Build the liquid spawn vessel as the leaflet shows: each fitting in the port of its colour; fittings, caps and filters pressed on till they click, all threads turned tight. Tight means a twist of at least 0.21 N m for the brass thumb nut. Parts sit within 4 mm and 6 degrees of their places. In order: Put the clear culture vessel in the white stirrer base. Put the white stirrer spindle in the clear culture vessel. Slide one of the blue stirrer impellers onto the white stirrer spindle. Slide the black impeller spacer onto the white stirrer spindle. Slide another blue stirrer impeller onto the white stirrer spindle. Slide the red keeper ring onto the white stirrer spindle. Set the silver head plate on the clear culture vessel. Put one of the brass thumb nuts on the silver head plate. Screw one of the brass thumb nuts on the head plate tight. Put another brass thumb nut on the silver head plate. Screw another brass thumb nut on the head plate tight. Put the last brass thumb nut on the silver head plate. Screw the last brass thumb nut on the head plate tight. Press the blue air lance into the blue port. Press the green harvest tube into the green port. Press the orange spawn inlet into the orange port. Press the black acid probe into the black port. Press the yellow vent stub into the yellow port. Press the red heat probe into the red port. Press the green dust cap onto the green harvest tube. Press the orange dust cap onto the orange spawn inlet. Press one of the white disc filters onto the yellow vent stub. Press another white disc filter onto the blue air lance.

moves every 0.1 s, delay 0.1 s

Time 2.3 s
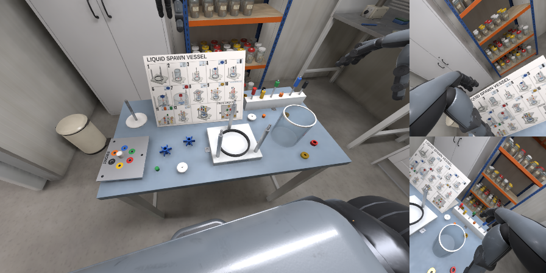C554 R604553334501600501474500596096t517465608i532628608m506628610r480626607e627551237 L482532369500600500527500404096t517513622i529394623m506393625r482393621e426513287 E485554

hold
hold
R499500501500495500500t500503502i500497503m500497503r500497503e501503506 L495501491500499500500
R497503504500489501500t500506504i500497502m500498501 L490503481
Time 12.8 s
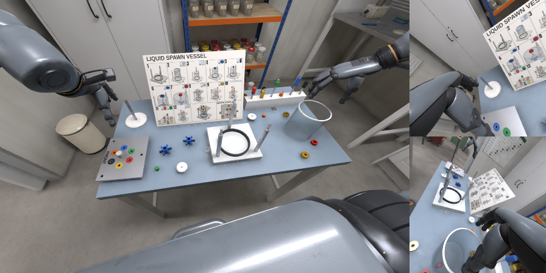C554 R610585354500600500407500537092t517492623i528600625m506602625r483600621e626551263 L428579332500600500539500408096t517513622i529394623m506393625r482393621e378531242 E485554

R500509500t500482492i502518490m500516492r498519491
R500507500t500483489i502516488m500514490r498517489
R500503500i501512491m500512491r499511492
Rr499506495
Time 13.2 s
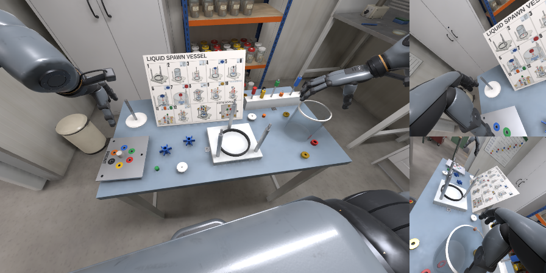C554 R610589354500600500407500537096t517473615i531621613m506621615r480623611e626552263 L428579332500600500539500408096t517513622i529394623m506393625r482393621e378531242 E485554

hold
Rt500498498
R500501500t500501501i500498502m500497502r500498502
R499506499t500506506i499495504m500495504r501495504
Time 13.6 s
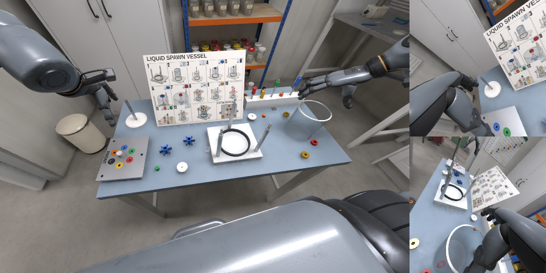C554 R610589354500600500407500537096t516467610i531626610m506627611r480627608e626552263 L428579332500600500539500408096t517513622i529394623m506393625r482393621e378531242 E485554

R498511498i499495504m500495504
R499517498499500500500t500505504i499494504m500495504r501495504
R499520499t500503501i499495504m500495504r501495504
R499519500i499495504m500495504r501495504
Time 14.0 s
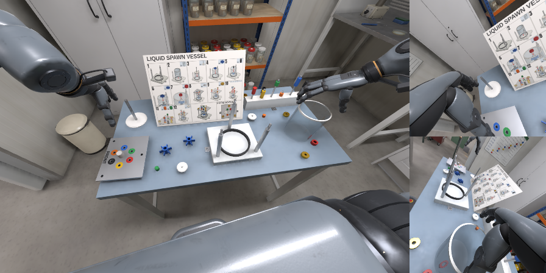C554 R609595353500600500407500537096t517474616i531619615m506621616r481621613e626554262 L428579332500600500539500408096t517513622i529394623m506393625r482393621e378531242 E485554

R500516500i499495503m500495503r501494504
R500508500i499494503m500494503r501494504
R500502500t500501500i499494503m500494503r501494503
Rt500503501m500495503r501494503
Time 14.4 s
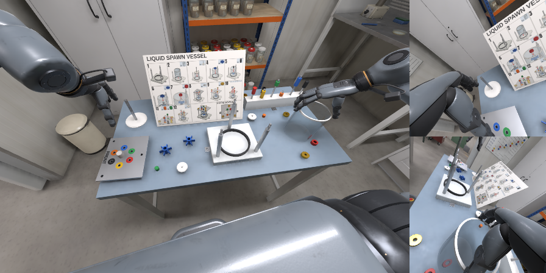C554 R609601353500600499407500537096t517476617i530613619m506614621r481613618e626555262 L428579332500600500539500408096t517513622i529394623m506393625r482393621e378531242 E485554

Rt500505502i500497502m500501500r501494503
Ri500497502m500502499
Rt500498499i500499501m500499500
Rt500507503i500495502m500494502
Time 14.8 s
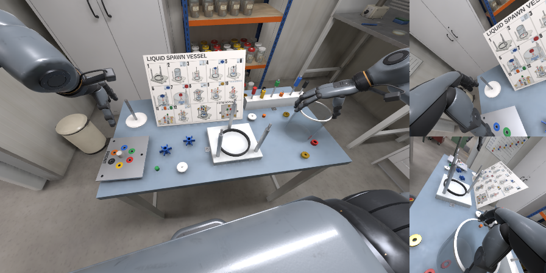C554 R609600353500600500407500537096t517479618i530610621m506614621r482607621e626555262 L428579332500600500539500408096t517513622i529394623m506393625r482393621e378531242 E485554

Rt500520506i499489503m500491502
Rt500531507i499483504m500489502
Ri499484503
Rt501531505i499480505m500485503r500495501
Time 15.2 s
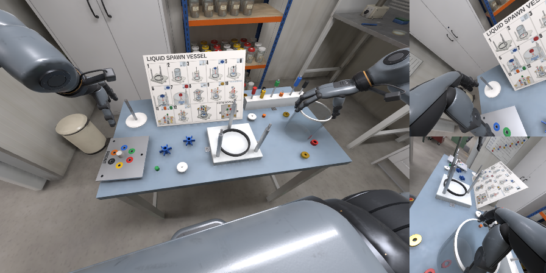C554 R609600353500600500407500537096t516483619i529609621m506611622r482607621e626555262 L428579332500600500539500408096t517513622i529394623m506393625r482393621e378531242 E485554

R500500500r500494502
R500492499t501529505i499479506m500483504
R499482499
R492468498501498501500
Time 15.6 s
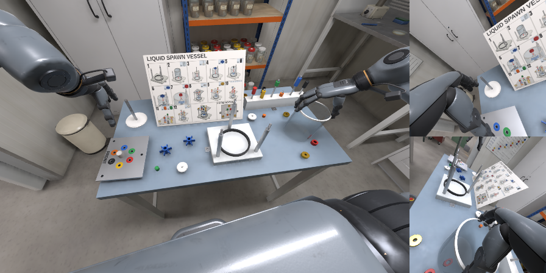C554 R609598353500600499407501537096t517484620i530610621m506612623r482606622e626554262 L428580332500600500539500408096t517513622i529394623m506393625r482393621e378531242 E485554

R484457496500496500500
R477454494500495500500
R472456492500495500500
R469459491500496500500
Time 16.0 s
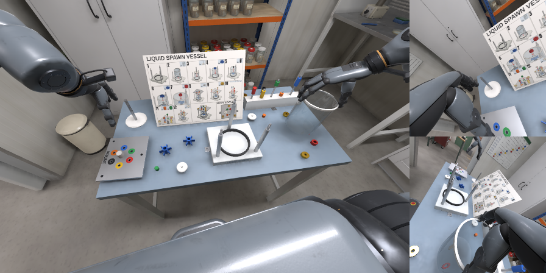C554 R602581351500600500405500532096t517483620i530610621m506612623r482606622e626550262 L428579332500600500539500408096t517513622i529394623m506393625r482393621e378531242 E485554

R466460491500496500500t499528504i499478505m500483502
R464462490500495501500
R463464490500495501500
R462465490500495500500
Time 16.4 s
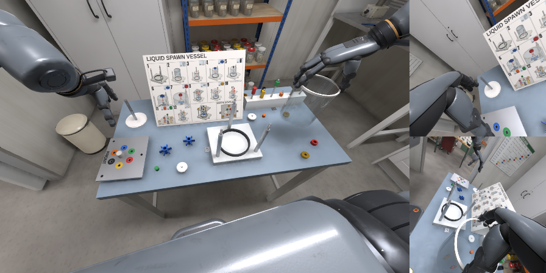C554 R587564347500600500403500525096t517483620i529610621m506612623r482606622e625545265 L428579332500600500539500408096t517513622i529394623m506393625r482393621e378531242 E485554

R461466489500495500500
R460468488500495500500
R459469488500495501500
R459471489500495501500
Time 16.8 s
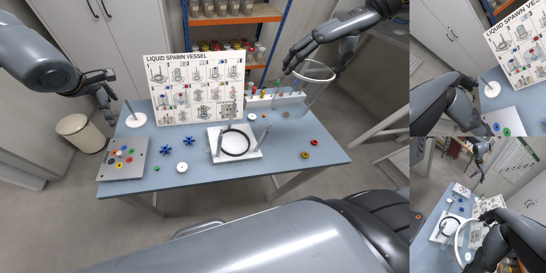C554 R569550342501600500402501518096t517483620i530610621m506612623r482606622e623538269 L428579332500600500539500408096t517513622i529394623m506393625r482393621e378531242 E485554

R457473488500494501500
R455477487500494500500
R454482487500494500500t498527504i499477506r500494501
R454492487500494501500
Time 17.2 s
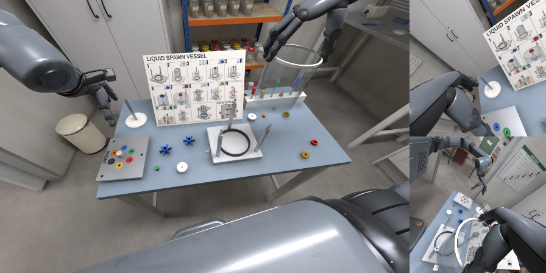C554 R550540336501600500400501509096t517483620i529610621m506612623r482606622e618527273 L428579332500600500539500408096t517513622i529394623m506393625r482393621e378531242 E485554

R455504487500493501500
R468520491500494501500
R483534495500496501500
R494538498
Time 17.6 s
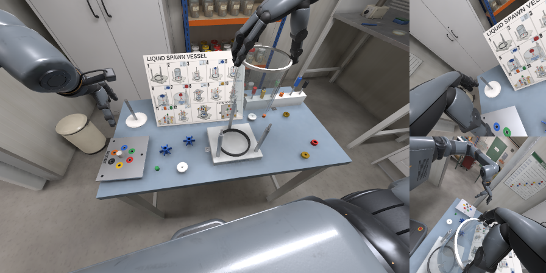C554 R534544332500600500400500500096t517483620i530610621m506612623r482606621e616523275 L428580332500600500539500408096t517513622i529394623m506393625r482393621e378531242 E485554

R499536499t499526504i499477506r500493502
R501534499500500500500
R500533499
R500533500
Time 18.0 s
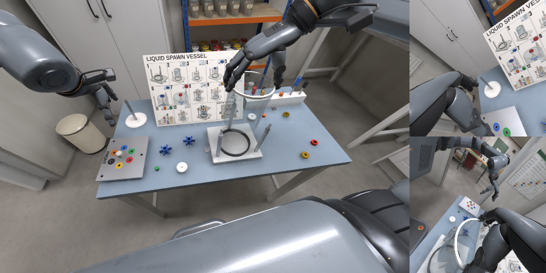C554 R533561331500600500400500499096t517483620i530610621m506612623r482606622e618527274 L428579332500600500539500408096t517513622i529394623m506393625r482393621e378531242 E485554

R500533500t499525503i499476505
R500531499
R500527499
R500520499
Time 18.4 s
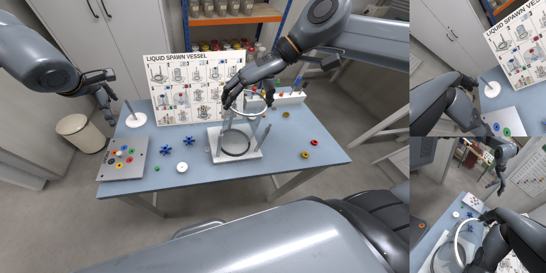C554 R533577331500600499400500499096t517484620i530610621m506612623r482606622e618529274 L428579332500600500539500408096t517513622i529394623m506393625r482393621e378531242 E485554

R500513500
R500508500
R500505500
R500502499
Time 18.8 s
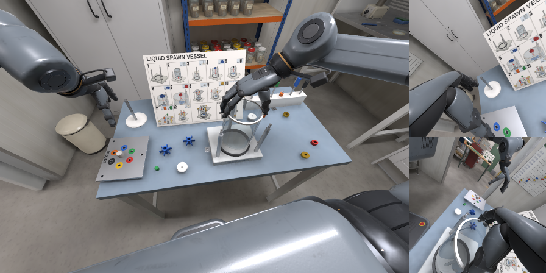C554 R533581331500600500400500499096t517484621i530610621m506612623r482607622e619529274 L428580332500600500539500408096t517513622i529394623m506393625r482393621e378531242 E485554

R500500499t498523504i498476506r500492502
hold
hold
R499504501501500499500
